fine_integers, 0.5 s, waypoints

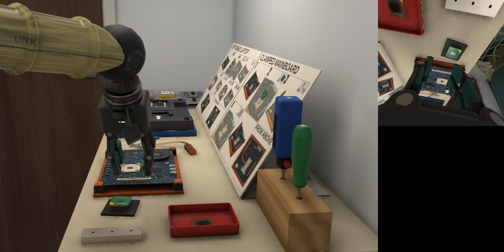R 608 -19 101, -8 42 -91, -98 -19 0, 46. Base. Camera 874 -703 365, -22 94 -26, 97 22 0
60774,-1913,10085,-21741,17993,4792,4599,0,0,0

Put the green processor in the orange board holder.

57892,-1369,6260,-21428,18268,4850,4599,36,2,-3
